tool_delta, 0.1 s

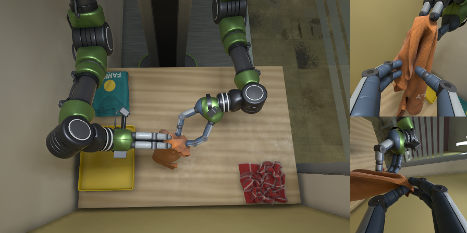R -19 598 67, 97 24 -1, 24 -97 -9, 0, tips 0 -5 141, 12 8 145, -12 9 145. L 37 686 92, -66 28 -69, -74 -9 67, 26, tips 0 22 145, 12 -21 147, -12 -21 147. Base. Camera 1093, 1 97 22, 100 -1 0

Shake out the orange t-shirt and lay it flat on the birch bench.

R500500500t500513493i500486494m500486494 L500500500500500500501t500500500i500500500m500499500 B500500500
